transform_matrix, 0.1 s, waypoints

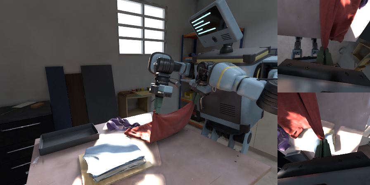R 559 -28 1100, 22 0 -98, 8 100 2, 3. L 272 -31 1090, -9 -33 -94, -1 -94 34, 4. Base. Camera 976 456 1330, -53 -82 -22, -83 55 -2
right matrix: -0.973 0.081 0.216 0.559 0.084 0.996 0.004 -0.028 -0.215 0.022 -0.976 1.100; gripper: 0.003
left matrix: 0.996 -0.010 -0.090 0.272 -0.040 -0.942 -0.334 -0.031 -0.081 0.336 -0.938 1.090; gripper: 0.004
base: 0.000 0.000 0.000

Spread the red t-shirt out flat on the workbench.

right matrix: -0.972 0.081 0.221 0.559 0.086 0.996 0.013 -0.029 -0.219 0.031 -0.975 1.100; gripper: 0.005
left matrix: 0.996 -0.012 -0.089 0.271 -0.042 -0.941 -0.336 -0.031 -0.080 0.338 -0.938 1.090; gripper: 0.001
